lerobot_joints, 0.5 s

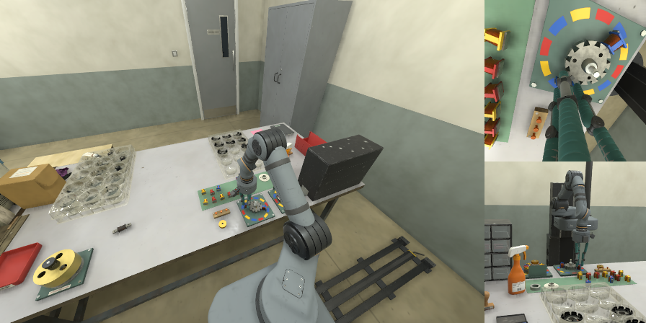R joints 50 -55 44 107 -10 33 26, 524 -90 49, -1 -1 -100, -46 -89 2, 22. Torso joints 758. Base. Camera 19 137 820, 71 -28 -64, -37 -93 0
{"j1.pos": 49.7, "j2.pos": -54.9, "j3.pos": 44.5, "j4.pos": 107.5, "j5.pos": -9.9, "j6.pos": 33.2, "j7.pos": 25.6, "grip.pos": 17, "t1.pos": 758.3, "forward.pos": 0.0, "left.pos": 0.0, "turn_left.pos": 0.0}

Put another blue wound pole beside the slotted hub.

{"j1.pos": 49.7, "j2.pos": -54.9, "j3.pos": 44.5, "j4.pos": 107.5, "j5.pos": -9.9, "j6.pos": 33.2, "j7.pos": 25.5, "grip.pos": 29, "t1.pos": 758.3, "forward.pos": 0.0, "left.pos": 0.0, "turn_left.pos": 0.0}
